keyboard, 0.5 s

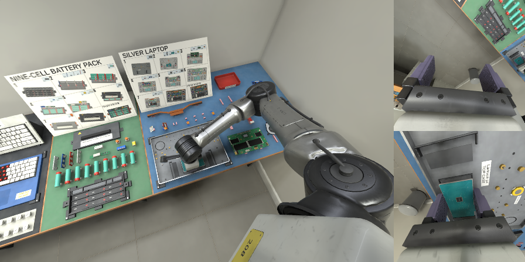R -30 661 191, 0 100 0, -31 0 95, 55. L -531 278 -129, 0 100 0, 67 0 74, 94. Base. Head -48 62. Camera 695, 0 88 47, 100 0 0

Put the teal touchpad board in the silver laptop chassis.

R> f9 x3
